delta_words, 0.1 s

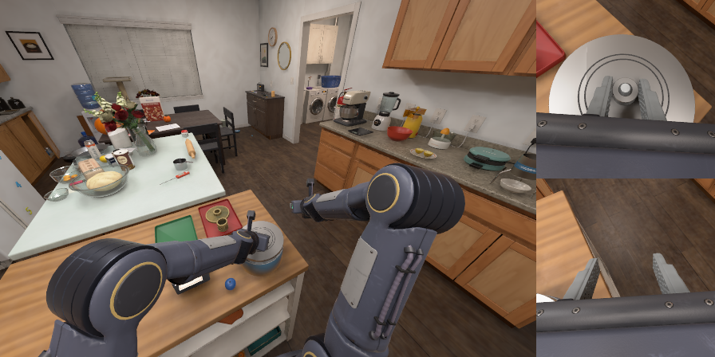R 139 541 600, -7 64 76, 100 0 9, 66. L -33 595 483, 23 66 72, 95 0 -30, 31. Base. Camera 729, 0 56 83, 100 0 0

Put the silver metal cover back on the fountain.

R right 0 tipaway 0 L left 1 down 16 away 1 tipaway 0 close 31 B500500500
